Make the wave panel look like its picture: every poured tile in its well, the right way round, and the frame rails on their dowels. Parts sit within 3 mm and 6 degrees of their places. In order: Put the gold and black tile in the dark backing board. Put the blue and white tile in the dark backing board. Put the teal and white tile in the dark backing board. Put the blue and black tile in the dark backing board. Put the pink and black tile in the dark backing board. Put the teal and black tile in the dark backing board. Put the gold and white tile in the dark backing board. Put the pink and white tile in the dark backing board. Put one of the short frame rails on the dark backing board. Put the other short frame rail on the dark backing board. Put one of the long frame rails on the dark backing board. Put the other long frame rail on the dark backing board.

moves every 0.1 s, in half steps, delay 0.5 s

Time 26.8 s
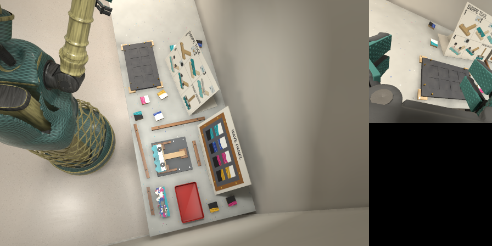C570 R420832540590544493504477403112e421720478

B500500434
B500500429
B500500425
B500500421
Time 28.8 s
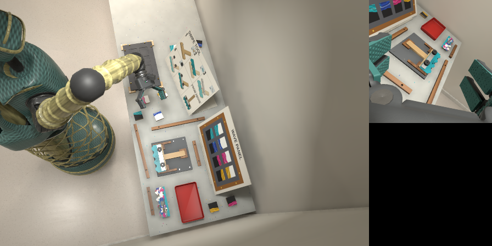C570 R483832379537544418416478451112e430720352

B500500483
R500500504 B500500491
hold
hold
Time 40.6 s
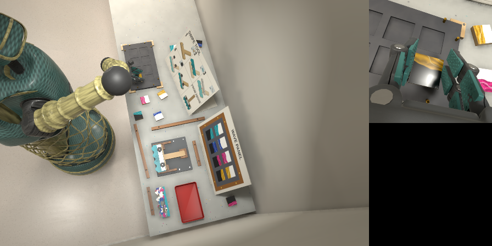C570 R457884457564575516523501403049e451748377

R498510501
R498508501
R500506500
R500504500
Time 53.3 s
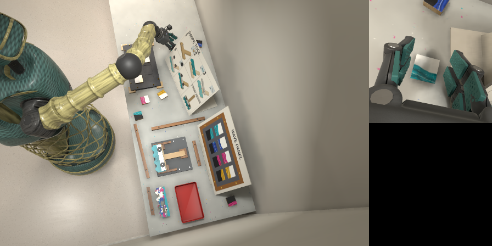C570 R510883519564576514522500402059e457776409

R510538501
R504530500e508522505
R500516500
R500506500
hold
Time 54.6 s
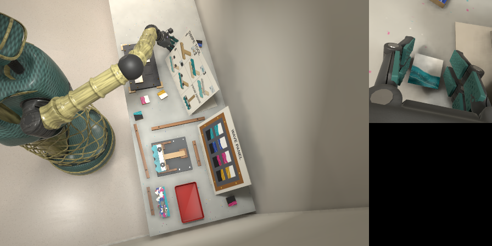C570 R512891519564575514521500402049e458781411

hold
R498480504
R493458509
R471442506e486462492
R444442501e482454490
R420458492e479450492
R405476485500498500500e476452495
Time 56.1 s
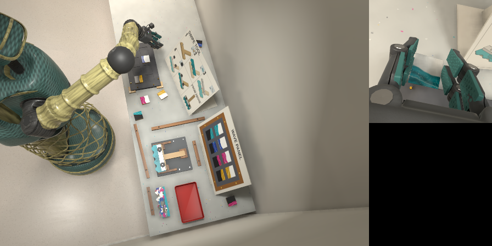C570 R478878515564575515523501403049e449762410

R497520499
hold
hold
hold
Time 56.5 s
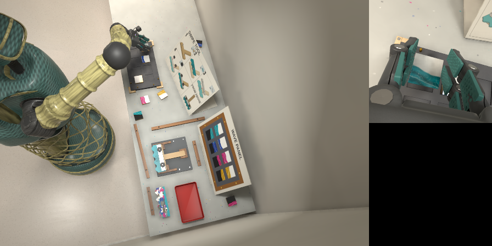C570 R463883512564575516523500403049e446760413

R500504500
R500510500
R498512501
R498510501
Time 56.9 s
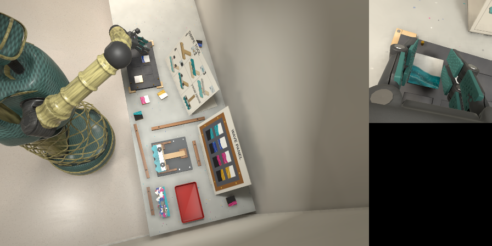C570 R463885511564576515523500403049e447762414

R500508500
R500506500
R500506500
R500506500
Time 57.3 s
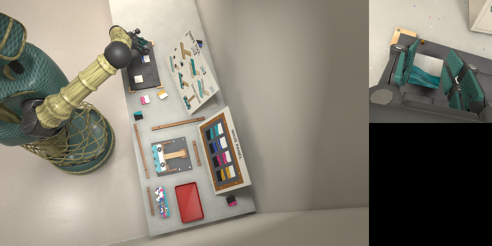C570 R462887512564576515523500403049e447763415

hold
hold
R500502500500500500510
R500502500500500500506
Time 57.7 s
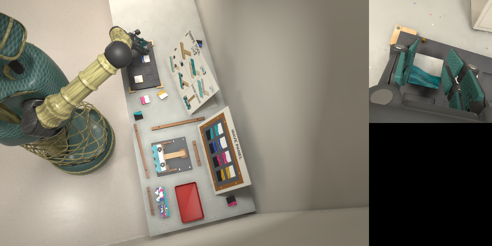C570 R463888512564576515523500403049e447763416

hold
hold
R500488500
R502468499e496484486
R520456507500504500515e499484482
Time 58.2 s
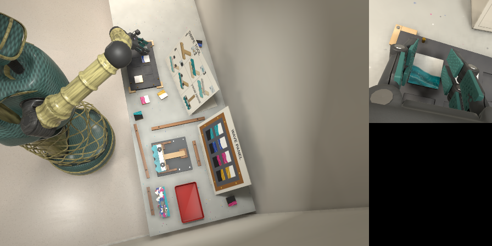C570 R463889512564575516523500403054e447764416

R551456519500508500500e503494489
R577466528500510500500e507506496
R592482533499512498500e510522506
R599492534501514497500e514534515
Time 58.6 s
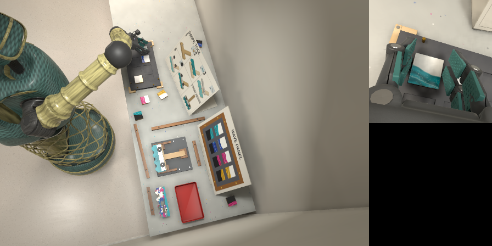C570 R463886512564575515523500403055e447762415

R600496536502514499500e514540520
R600498536502514499500e512544523
R600502536501514497500e511550526
R604500533501512497500e512554528
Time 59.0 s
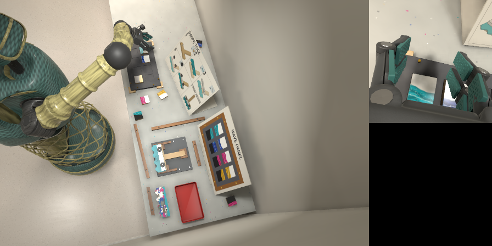C570 R478879517565575510516500401070e448763414

R603500532501512497500e509556530
R604500529501512497500e507562531
R602500527501510497500e507566531
R607502523501508497500e506570529
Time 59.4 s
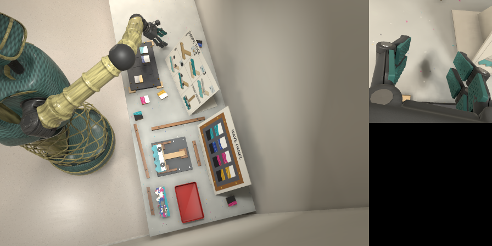C570 R500878524566575503505500400070e451773419

R607502515501506497500e504570526
R602504507e504568523
R593512500e503566521
R571520497e503558512
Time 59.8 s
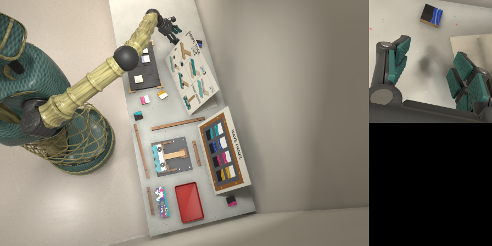C570 R523878530566575497496500400070e453787425

R539526500
R514520501
R503508501
R500502500501500497500
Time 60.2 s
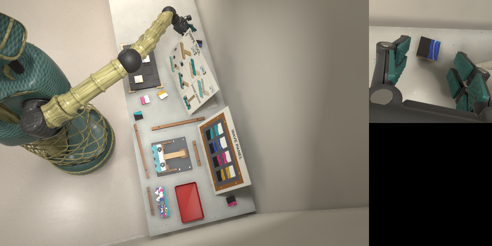C570 R543879531566575495493499400070e454803431

hold
hold
R504516500
R512530497
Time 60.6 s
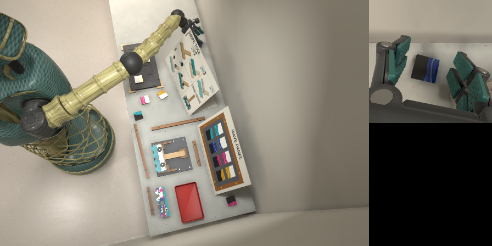C570 R551883531567574495493500400070e454809432

R511538498500498500500
R504530500
R499518498
hold
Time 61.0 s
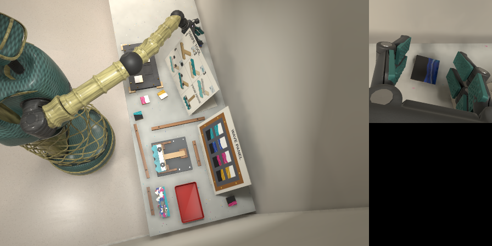C570 R551884531567574495493500400070e454810433

R500502500
hold
R500500500500500500470
hold
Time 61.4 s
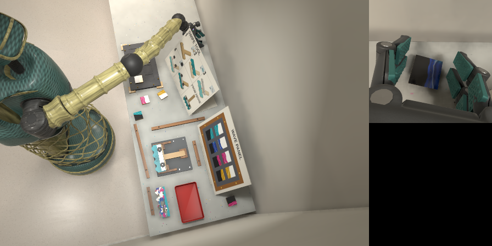C570 R552891530567574496494500400070e454814434

hold
hold
hold
hold
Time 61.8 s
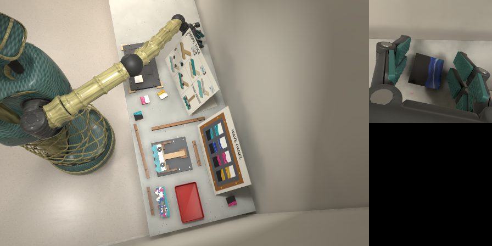C570 R552891530567574496494500400070e454814434

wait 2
R498478501
R494456501
R478434499e505448485
R461430500e503434475
R434446502e499426475
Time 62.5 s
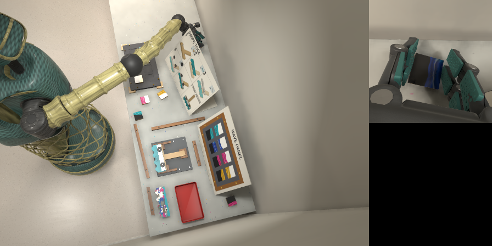C570 R553891530567574496494500400049e454814434

R410472502499498503500
R398488493498486501500
R399496483498476501500e506418448
R411498476499468503500e513430436
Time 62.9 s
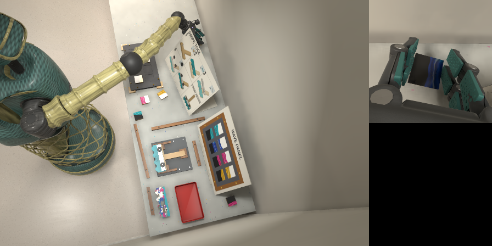C570 R548879531568574496494500400049e455804430

R422502474500464504500e512440435
R428502473499464503500e510446436
R434500474501464502500e512456439
R440500473501464502500e512462439
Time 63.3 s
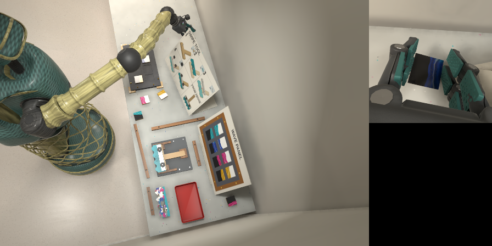C570 R528875530568573502504500400049e454785423

R443502471499462503500e513470436
R446502472499462503500e512476439
R447500473501462502500e512478439
R444500473500462500500e512482442
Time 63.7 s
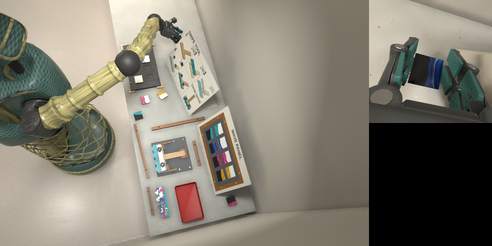C570 R512875524565573520530500405049e456773409

R446500472500462500500e512484442
R447500473499462503500e510488443
R444500473499462503500
R444502473501464502500
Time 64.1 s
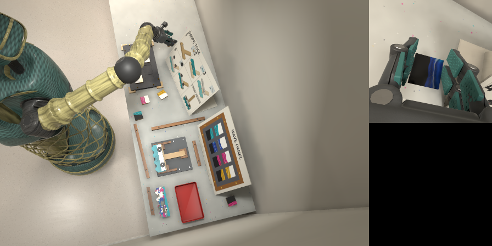C570 R500875519556574537555500417049e458767396

R444500473500462500500
R446500472500462500500e502486457
R446502472498462501500e498484462
R446502472499462503500e491478470
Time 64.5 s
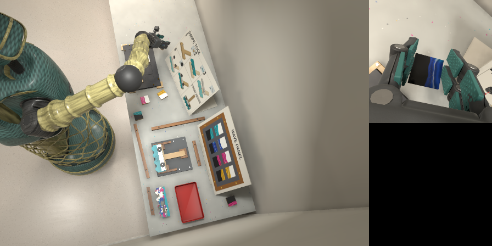C570 R490875513546574550574500433049e460764384

R444502473501462502500e483470480
R446500472500462500500e478462490
R443502471498462501500e470456501
R444500473499464503500e463448513
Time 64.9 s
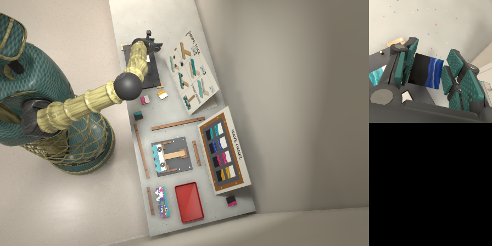C570 R476875507529574561591499458049e460761374

R446502472501464502500
R448506471500464500500
R451512473498466501500
R456526477498470501500
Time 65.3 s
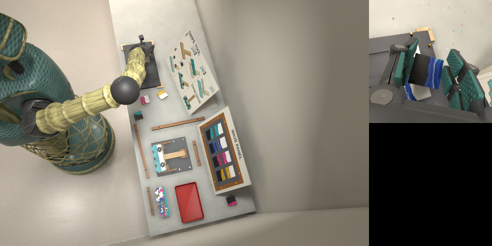C570 R464875501511574567599499485049e457754371

R462538483500474500500
R478540490500484500500
R494530494
R497516499
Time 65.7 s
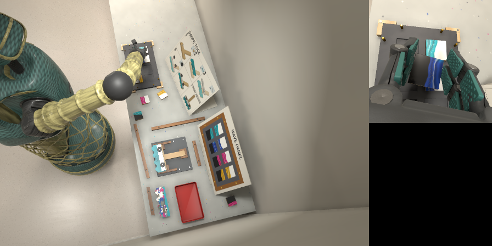C570 R454876495495574568600500508049e450746374

hold
R500500500
hold
hold
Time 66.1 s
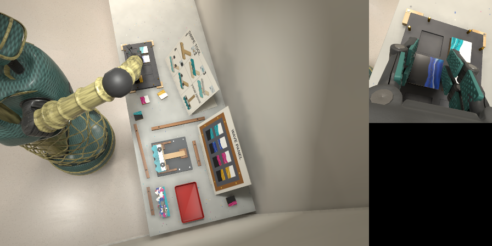C570 R448884492484574566597500523049e454751375

R501506502
R503510501
R503512501
R500510500
R498508501
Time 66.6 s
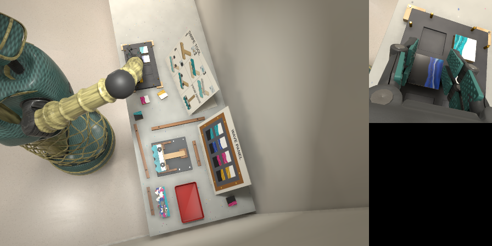C570 R448885492485574566597500523049e454751375

R500506500
R500506500
R500506500
hold
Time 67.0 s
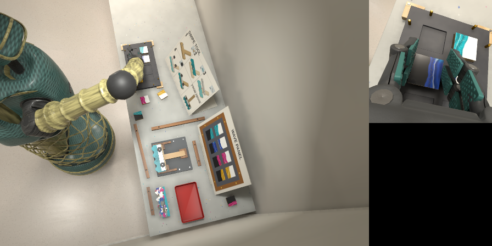C570 R448887492485574566597500523049e456754375

hold
hold
R500502500
R500504500500500500510
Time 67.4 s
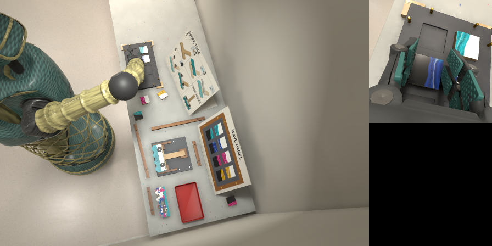C570 R448889492485574566597500523049e457756374

R500502500500500500506
hold
R498502501
R498498501
R500478500
R501454495500500500510
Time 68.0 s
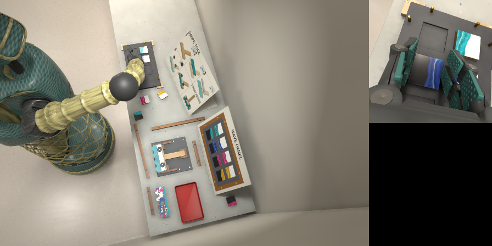C570 R448889492485574566597500523055e457756374

R511438475500504500500
R522434454500508500500
R535448430498512501500
R541468417498514501500e475462427
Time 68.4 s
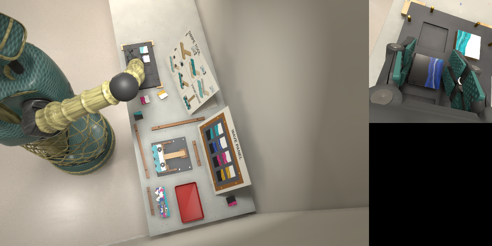C570 R448886492485574566597500523055e456754374

R546484410497516499500
R549494406497518499500
R550498400498520501500
R550500400498518501500
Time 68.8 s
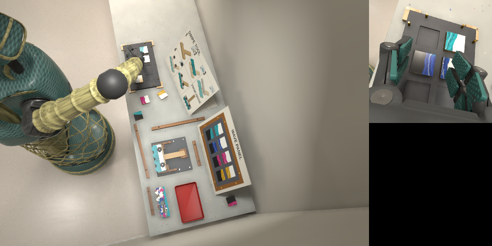C570 R453875483488574566598500517065e446740367

R550500400497518499500
R550500400497518499500
R548502401497518499500
R549502403497518499500
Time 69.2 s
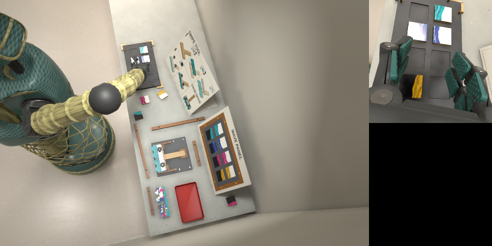C570 R464872459498575566600500502065e444738347

R551502402497520499500
R551502402497520499500
R549500403498518501500
R550500400497518502500
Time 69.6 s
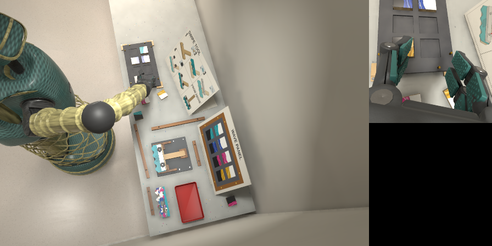C570 R475872437508575565599500489065e439736330

R552502399496518500500
R552500404497518499500
R553502401497520499500e476496468
R551502402497520499500e476496472
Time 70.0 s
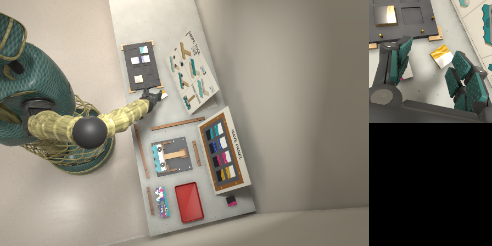C570 R484872417515576564597500476065e433735317

R551500402496520500500e480494479
R551500402497518502500e484494484
R551500402498518501500e487496487
R552502399497520499500e489498490
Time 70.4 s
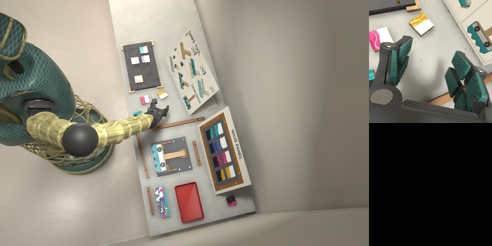C570 R495872395524576560593500463065e427733310

R552500399497520499500e492498491
R551500402498518501500e496502493
R551500402497518502500e499504494
R550502400496520500500e501504495
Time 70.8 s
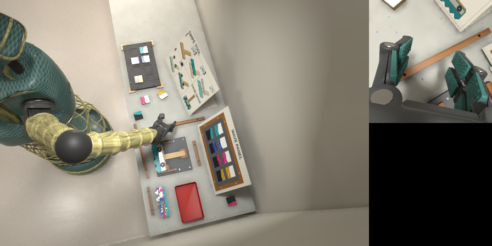C570 R507872370532577555586501449065e423733305

R550502400497520499500
R550500400498520501500
R551500402498520501500
R551500402497518499500
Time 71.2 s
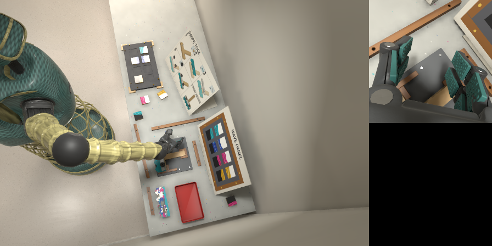C570 R518872348538578549578501438065e422733303

R550500400497518499500
R550500400498520501500e520520495
R549500403498520501500
R550500400497520499500
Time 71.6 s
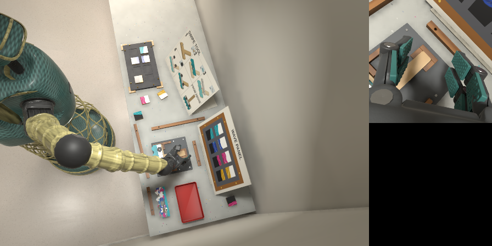C570 R528872326544579542568501427065e424735303

R551500402497518499500
R551500402498520501500
R554502407498518501500e533536497
R557502412497518499500
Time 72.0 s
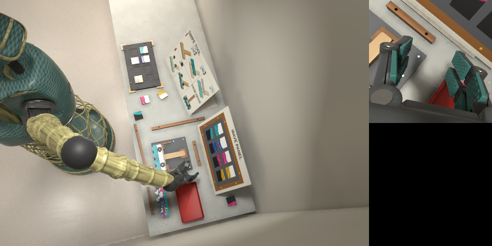C570 R539873303549580535558501418065e429739302

R561504419497518499500
R566508428498516501500
R574512440500514500500
R576514455499512498500
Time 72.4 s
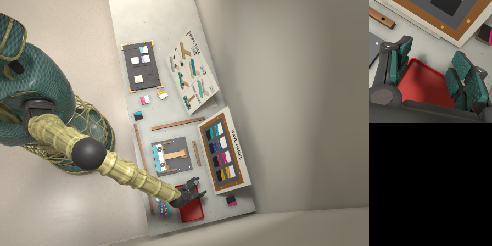C570 R550873282552581528546501411065e436746303

R578516474499508498500
R579516492499506498500e546570515
R579518507e542570517
R573518517e540568520
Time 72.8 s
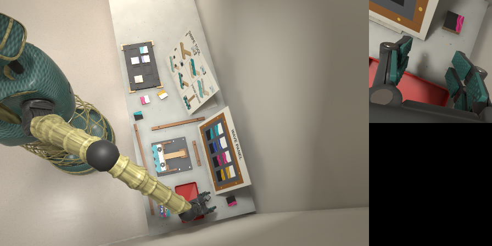C570 R565875267554581522536501407065e446758304

R573518521e537570522
R569518522e536574518
R555514518e527562514
R539510514e518546510
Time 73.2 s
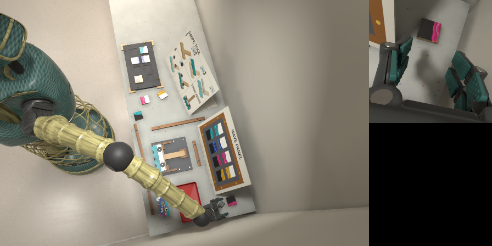C570 R582879265555581520533501406065e457774308

R521502511e507522503
R505498509499500498500
R499496503
hold
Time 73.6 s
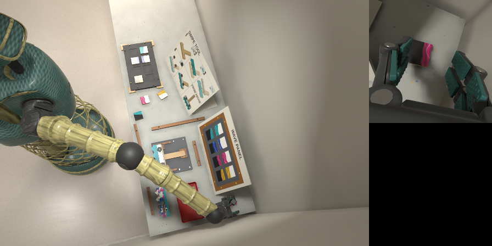C570 R595883269555581520533501406065e465789312

R499500503
R502508511
R505516520
R503520524
